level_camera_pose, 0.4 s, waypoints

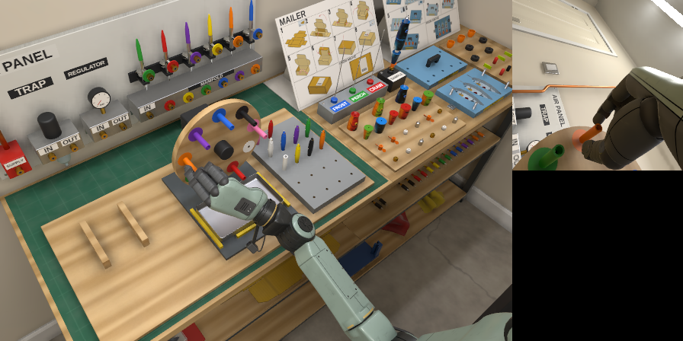R -113 734 652, -66 -6 75, -50 -70 -50, 14, tips 19 33 149, 21 80 150, 8 52 89, -14 48 80. Base. Camera 1732, 2 74 67, 100 -3 0
R472684413434494575450430450014t500500500i500500500m500500500r500500500 B500500500

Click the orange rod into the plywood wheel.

R475683408434494574450430449014t500501500
